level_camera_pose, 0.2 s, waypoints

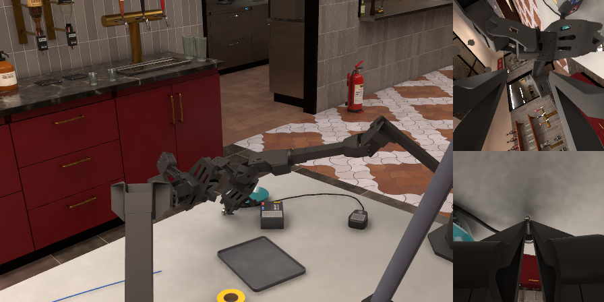R -22 703 1328, -38 86 34, -54 9 -84, 5. L -43 543 1212, 55 17 82, -50 85 16, 44. Camera 724, -1 36 93, 100 4 0
R495676582462586534446509416005 L489636553555517582450585516044

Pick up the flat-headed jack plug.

R496674581463587534446510416000
